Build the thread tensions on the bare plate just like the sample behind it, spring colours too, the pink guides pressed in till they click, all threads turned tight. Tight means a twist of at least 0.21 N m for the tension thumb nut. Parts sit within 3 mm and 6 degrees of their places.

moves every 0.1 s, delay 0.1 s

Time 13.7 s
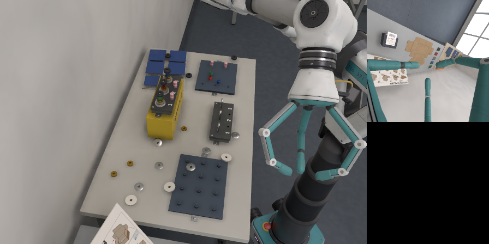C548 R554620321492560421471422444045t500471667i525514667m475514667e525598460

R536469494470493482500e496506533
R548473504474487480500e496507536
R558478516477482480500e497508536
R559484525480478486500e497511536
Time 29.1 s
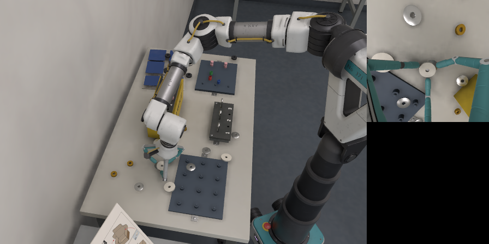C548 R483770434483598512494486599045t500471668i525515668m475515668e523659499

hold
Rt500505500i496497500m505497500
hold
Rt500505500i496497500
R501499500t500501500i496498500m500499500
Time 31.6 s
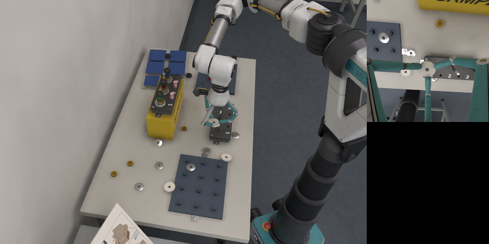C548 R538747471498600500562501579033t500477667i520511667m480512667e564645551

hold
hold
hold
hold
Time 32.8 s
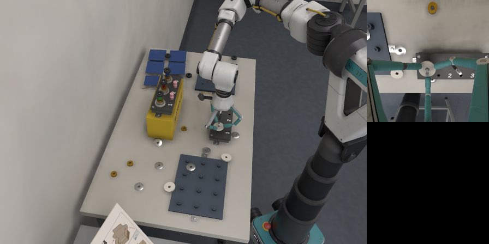C548 R541759473500600500564500577033t500477667i520511667m480512667e562647550

R502518499
hold
hold
hold
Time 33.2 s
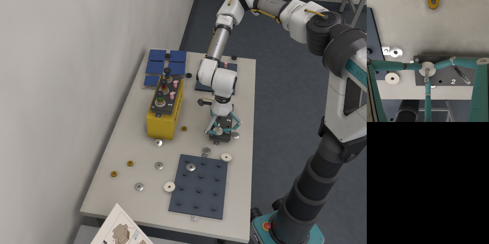C548 R541764473500600499564501577034t500478666i520512667m480512667e561649549

Ri498498499m502498499
Rt500501500i499499500m501499500
Rt500499500i501500500m499500500
Rt500498500i501501500m499501500
Rt500497500i502501500m498501500
Rt500496501i503502500m497502500
Rt500496501i503502500m497502500
hold
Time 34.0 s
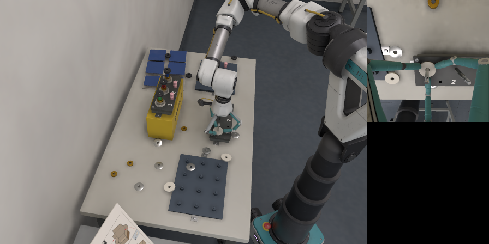C548 R541764473500600500564500577041t500474666i523514667m477514667e561649549

R501496500
R501485499m499500500
R501470498t500499501i501500500
R503455493500497500500
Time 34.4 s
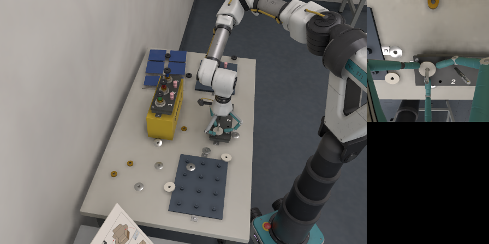C548 R541762473500600500564500577043t500473666i524514667m476515667e562648550

R505448486499494500500t500499501
R507456474498489501500
R509472463498485501500e482498490
R511495453497481501500e466506477
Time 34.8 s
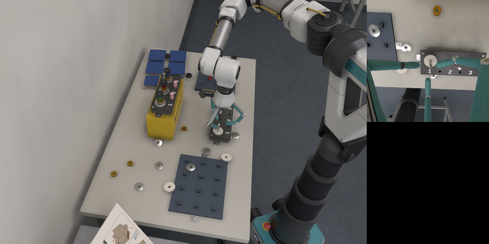C548 R542747467499600498556502583045t500472667i525514667m475514667e562646550

R512513447497478502500
R512527446496478502500
R513533450496479502500
R510535463497485502500
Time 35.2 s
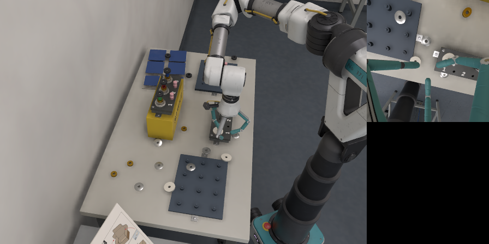C548 R545752452498600495538506592045t500472667i525514667m475514667e547651538

R507534477498490501500
R504524489
R503513496
hold
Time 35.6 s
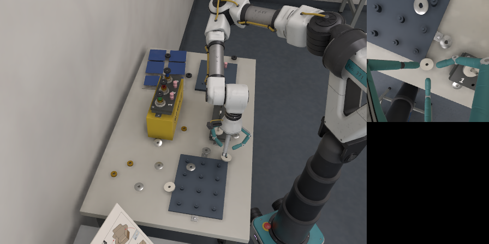C548 R546762445498600492527508596045t500472667i525514667m475514667e542656532

hold
R501500500
hold
R501503500498500501500
R502509499495500500500
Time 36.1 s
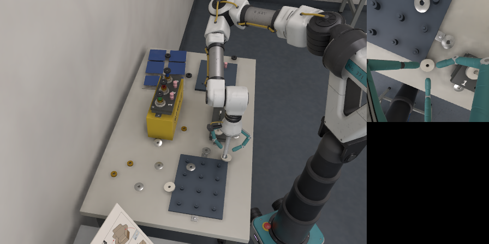C548 R546763444498600492527509596045t500472667i525514667m475514667e542656532

R503515499493500500500
R503519498492500500500
R502518498e507502507
R502515498e503503502
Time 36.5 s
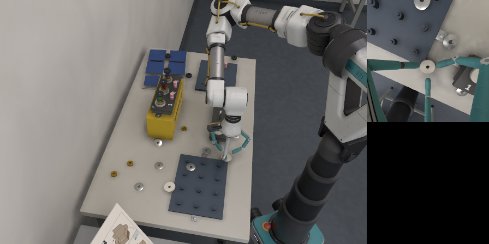C548 R547767444498599485527515595045t500472667i525514667m475514667e545658535

R502509497e500501501
R501505498e501501501
Re502500502
hold
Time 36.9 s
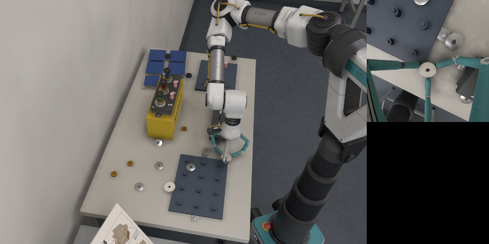C548 R547771443498599483527517595045t500472667i525514667m475514667e545658534

hold
Rt500503500i498499500m502499500
Rt500505500i496498500m504498500
Rt500505500
Rt500505500i496498500m504497500
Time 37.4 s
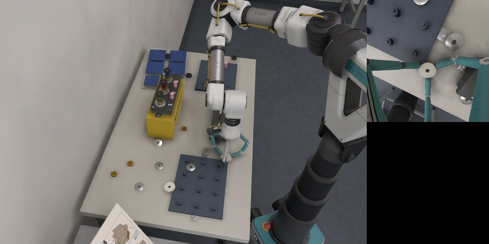C548 R547771443498599483527517595039t500475668i523513667m478513667e545659534

Rt500501500i499499500m501499500
Rt500503498i496498498m504497498
R501498499
R501493499
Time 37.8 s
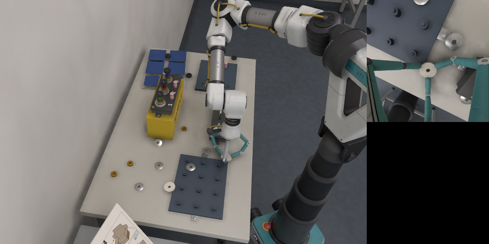C548 R547771443498599483527517595036t500477667i521513667m478512667e545658534

R501485501500501500500i497498499m503498499
R501472509501503499500
R500461518502505499500t500503499i497498499m503498499
R499454529503508498500
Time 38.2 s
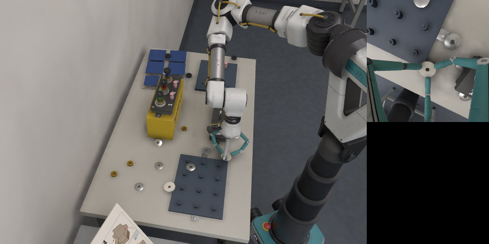C548 R547764446498599484530516594033t500478666i521512666m480512667e548655537

R498453539504510498500
R497458548505512498500
R497464555506514498500
R497474560506516498500
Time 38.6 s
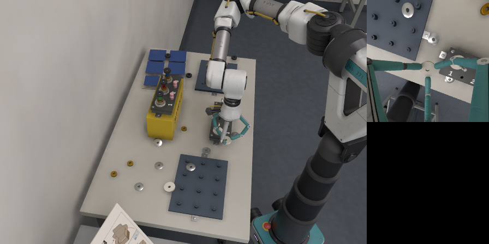C548 R546751460498599489541511591033t500478666i521512666m480512667e561647549

R496481563507517498500
R496488564507517498500
R496492561507516498500e552486521
R497500550506513498500e540491515
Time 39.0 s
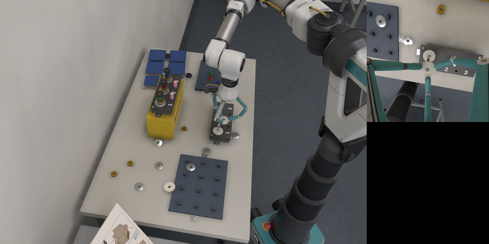C548 R544746478499600495555505583033t500478666i521512666m480512667e579640558

R499507536505510499500
R500508521
hold
hold
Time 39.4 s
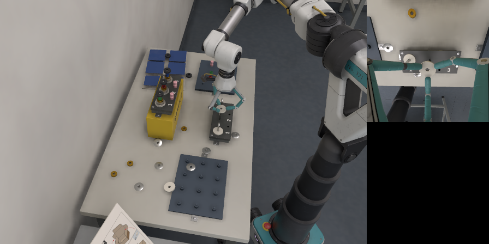C548 R544748490500600500564500577033t500478666i521512666m480512667e585639560

hold
hold
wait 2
R501499499t500501500i497499500m501498500
R501499498
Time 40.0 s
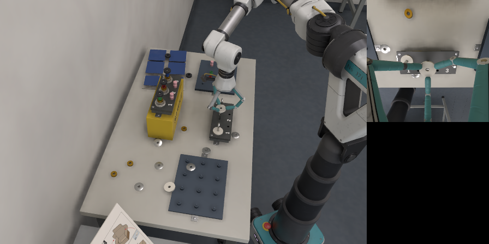C548 R544748491500600500564500577033t500478667i521512667m480512667e585639560

hold
Rt500502499i498499499m502499499
R501499499
hold
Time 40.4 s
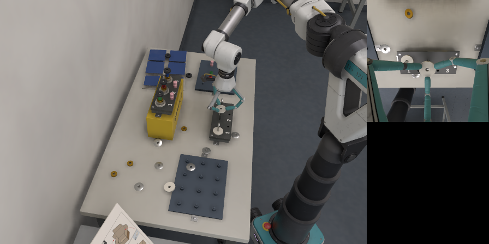C548 R543748490500600500564500577033t500478667i520512667m479511667e585639560

hold
R502504500
R502509501
R502513501
R501516501
